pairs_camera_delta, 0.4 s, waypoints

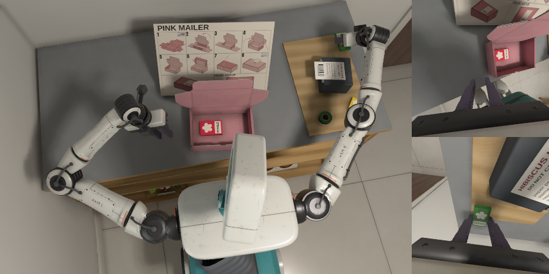R 552 -391 1513, -8 -21 97, -99 15 -5, 43. L -143 -8 1303, 30 29 91, 95 -14 -27, 30. Base. Camera 1373, 0 -32 -95

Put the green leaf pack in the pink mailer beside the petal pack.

R: position x=-5 y=-8 z=-39 rotation rx=-0.1 ry=+0.0 rz=+0.1 grip=-9 | L: position x=-1 y=+0 z=+0
